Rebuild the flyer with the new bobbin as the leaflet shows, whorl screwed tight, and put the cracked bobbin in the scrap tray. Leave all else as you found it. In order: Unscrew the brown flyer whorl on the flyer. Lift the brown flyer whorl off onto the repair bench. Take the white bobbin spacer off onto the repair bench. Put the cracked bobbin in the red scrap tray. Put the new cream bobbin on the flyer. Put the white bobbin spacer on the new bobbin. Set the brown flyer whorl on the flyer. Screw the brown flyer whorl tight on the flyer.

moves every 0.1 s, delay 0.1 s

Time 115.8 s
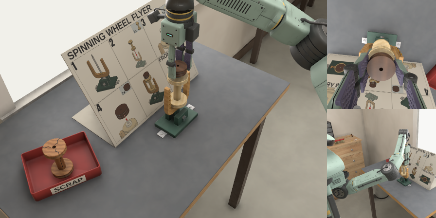C546 R513640420500600500446500416046e594617410

R500500500500500500490
hold
hold
hold
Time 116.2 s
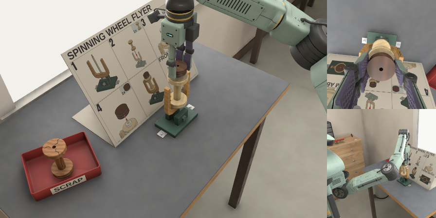C546 R513640420500600500446500416046e594617410

R500500500500522500500e503494498
R500500500500544500500
R500500500500553500500e504491497
R500500500500554500500
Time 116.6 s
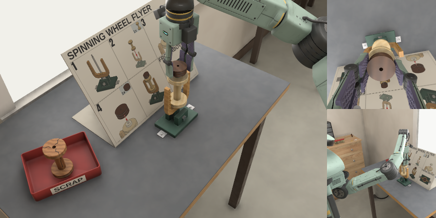C546 R513640420500600500417500445046e595616409

R500500500500553500500e504491497
R500500500500553500500
R501500500500553500500e504490497
R501500500500553500500
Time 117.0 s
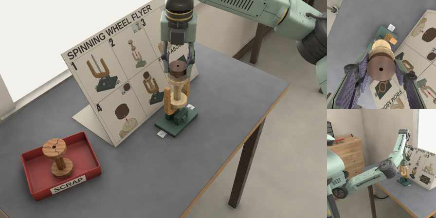C546 R513640420500600500402500520046e596612408

R501500500500553500500e504489495
R501500499500554500500
R501500499500553500500e504489495
R501500499500553500500
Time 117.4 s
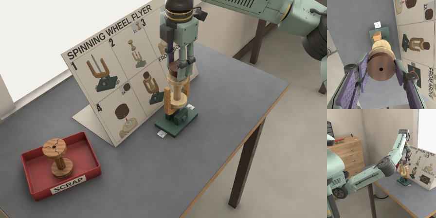C546 R513640420500600500446500584046e597608406

R501500499500553500500
R501500499500553500500e501498499
R501500499500553500500
R501500499500554500500e499503502
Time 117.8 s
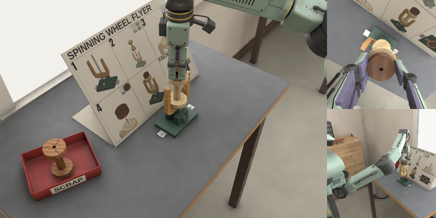C546 R513640420500600500520500598046e598605405

R501500498500554500500
R500500498500553499500e499500500
R500500498500553499500
R500500498500552500500
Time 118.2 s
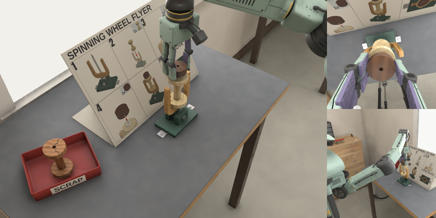C546 R513640420500600500584500554046e598605405

R500500498500546500500e500501500
R500500499500538500500e498506503
R500500499499530500500
R500500499500526500500
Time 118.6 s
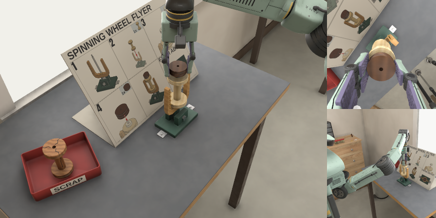C546 R513640420500600500600500494046e598605405

R500500499500522500500
R500500499500518500500
R499500499499515500500
R499500499499514500500e498507503
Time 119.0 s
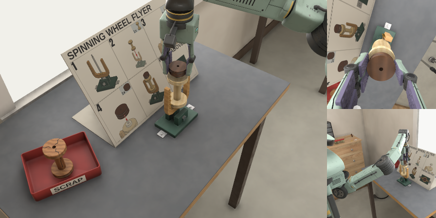C546 R513640420500600500594500465046e599604405

R500500499500510500500
R500500499500506500500
R500500500500505500500
R500500500500505500500
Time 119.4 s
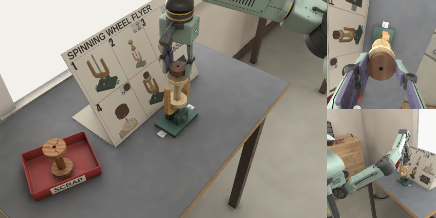C546 R513640420500600500589500454045e598606405

R500500500500505500500
R500500500500505500500
R500500500500506500500
R500500500500506500500
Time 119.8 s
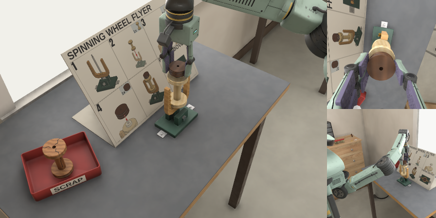C546 R513640420500600500586500448045e598606405

R500500500500505500500
R500500500500505500500
R500500500500506500500
R501500501500506500500
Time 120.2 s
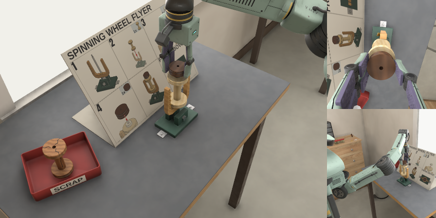C546 R513640419500600500582500443045e598605405

R501500501500506500500
R501500501500506500500
R501500501500505499500
R501500501500506499500
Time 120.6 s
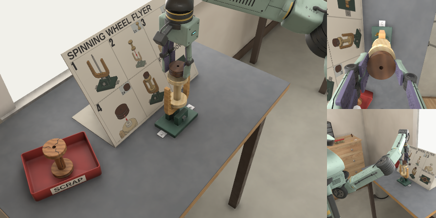C546 R513640419499600500579500438045e598605405

R501500501500506499500
R502500501500506500500
R500500500500500500500
hold
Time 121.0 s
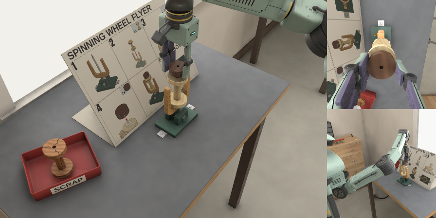C546 R512640419499600499576500435045e598605405

hold
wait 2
R501500500500502500500
R501500500500504500500
R501500500500504500500
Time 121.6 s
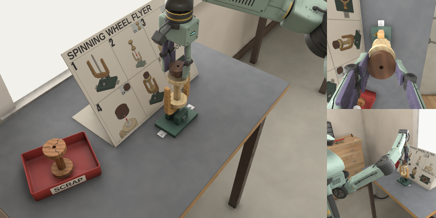C546 R512640419499600500575500434045e598605405

hold
hold
R500500500500503499525
hold
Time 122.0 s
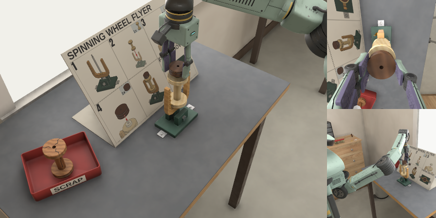C546 R512640419499600500575500434045e598605405

hold
R500500500
hold
hold
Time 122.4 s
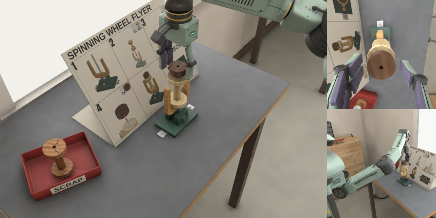C546 R513640419500600500573500432070e598605405

R500498500
R500490500
R500481500
R502477498500500501500
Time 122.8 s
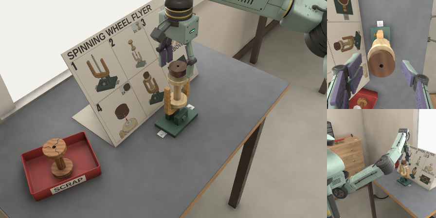C546 R513637419500600500573500432070e597604404

R505477495501500501520
R514481488503500502500e516495500
R522486481504500504500e531498504
R530492474505500506500e544498504
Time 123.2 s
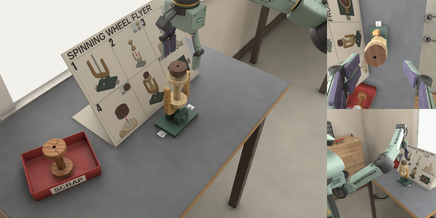C546 R517629415497600502573504432081e599601403

R534496470505500506500e549496500
R535498469505500506500e549497497
R532498472504500506500
R525499478503500504500e528508502
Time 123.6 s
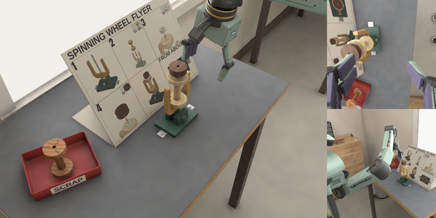C546 R530627403488599511572517433090e619600403

R517500485502500502500e513514507
R508500493500500501500e503511506
hold
R500500500
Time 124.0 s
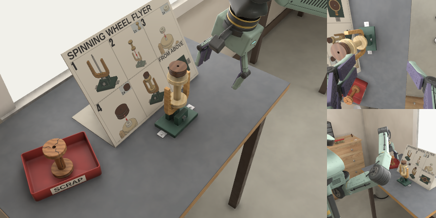C546 R536626398484598514571521433090e627604405

hold
hold
hold
hold
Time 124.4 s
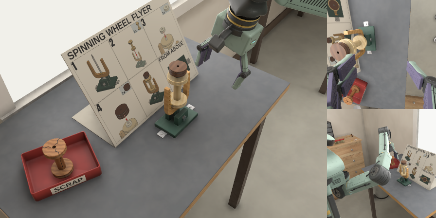C546 R536626398484598513571521433090e627604405

hold
hold
hold
hold
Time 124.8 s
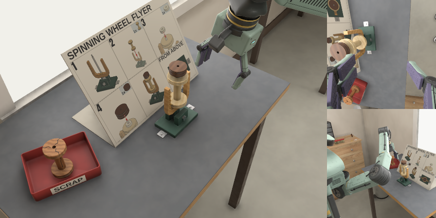C546 R536626398484598513571521433090e627604405

hold
hold
hold
hold
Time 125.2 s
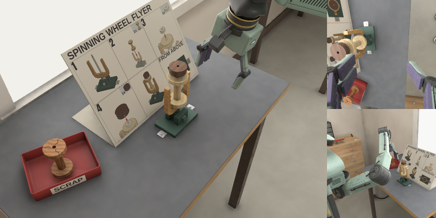C546 R536626398484598513571521433090e627604405

done
